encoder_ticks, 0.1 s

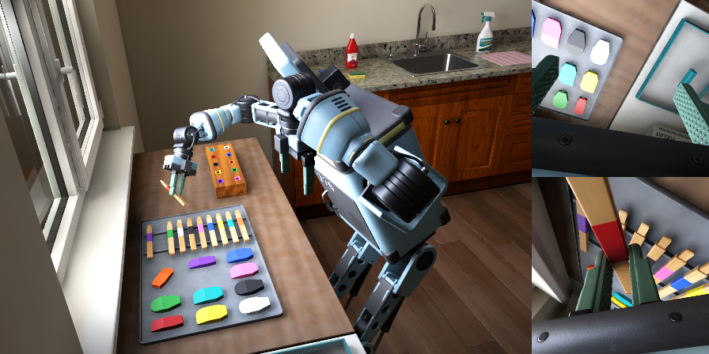R joints 108 75 -85 104 -74 51 89, 545 -340 105, 42 50 -75, -78 -22 -58, 17. L joints 157 49 -83 108 -49 115 -110, 353 238 385, 0 0 -100, 0 100 0, 110. Torso joints 411. Base. Camera 769 1112 903, -32 -82 -47, -92 39 -6
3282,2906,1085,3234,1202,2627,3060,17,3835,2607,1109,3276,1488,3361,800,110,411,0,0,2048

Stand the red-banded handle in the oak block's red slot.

3270,3035,1109,3320,1177,2586,2905,0,3835,2607,1109,3276,1487,3361,800,110,411,0,0,2048
